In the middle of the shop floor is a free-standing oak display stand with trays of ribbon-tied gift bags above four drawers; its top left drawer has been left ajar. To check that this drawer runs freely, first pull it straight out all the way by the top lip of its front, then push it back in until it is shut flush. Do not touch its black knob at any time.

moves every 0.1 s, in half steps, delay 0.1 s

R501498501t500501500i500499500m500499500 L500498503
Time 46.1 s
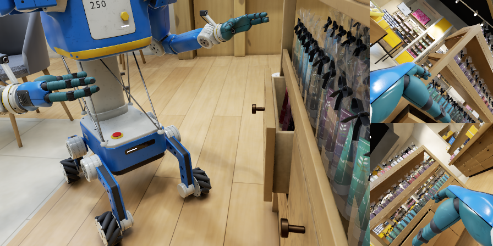C526 R448544399589495545545491411096t515488623i521606624m504606625e329513429 L547536491503486401402521494096t515512623i521394624m504394625e470565597

R508500503517502495500t500512501i500488501m500488500
R523504503541504485500t500511501i500486501
R537510507563504479500t500514501i500487500m500488500 L500498500
R545514507577504474500t500513500i500488500m500488500
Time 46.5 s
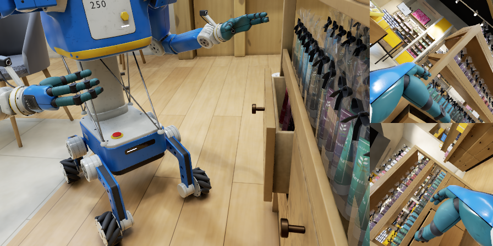C526 R451544399589480541543506410080t515499624i521593625m504596625e330517430 L547536491503486401402521494096t515512623i521394624m504394625e470565597

R551516510586502474500t500512500i500488500m500488500
R554518510587500472500t500512500i500489500m500488500
R556518513588498471500t500504500i500495500m500495500
R556516513587496472500t500503500i500497500m500495500
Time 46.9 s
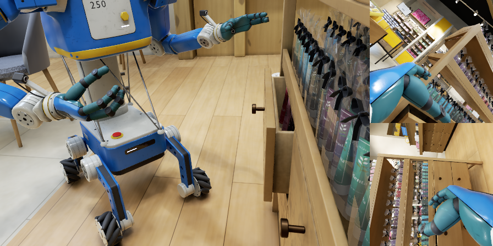C526 R461547400581444517548548427052t515513625i521579625m504581625e336533431 L547536490503487401402521494096t515512623i521394624m504394625e470565597

R556514516588492474500t500503500
R559510516588492474500i500497500
R559508516588492474500t501512498i500491499m500496499e548558515
R559506516588490474500t500504500i500497500m500498500e549546508
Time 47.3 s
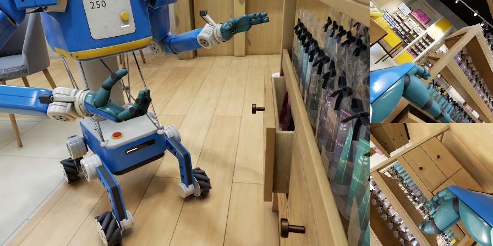C526 R473549401568430479563571469045t515516624i521576625m504578625e345548434 L547536490503487401402521494096t515512623i521394624m504394625e470565597

R556506516586490474500t500498500i500503500m499500500e550534500
R553504513581490475500m500501501
R553502513580490476500m500501500
R555502514583490477500
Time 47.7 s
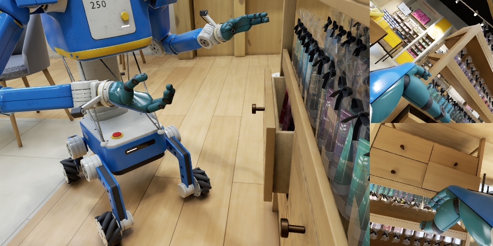C526 R486551402558444440578559521045t515517624i521577625m504577626e358558435 L547536491503486401402521494096t515512623i521394624m504394625e470565597

R558500514590490475500
R561500511594488474500
R559500510593490475500
R558500508590492478500
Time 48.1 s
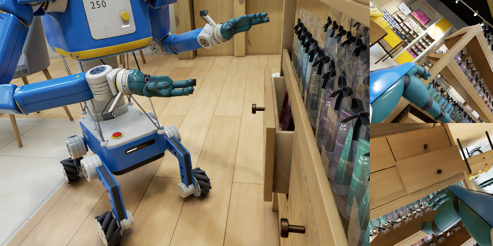C526 R497553404556476420583524551046t515516624i521577625m504577625e366560433 L547536491503486401402521494096t515512623i521394624m504394625e470565597

R556500507588492479500
R558502506590494481500
R559504504590496481500
R561506500591498482500
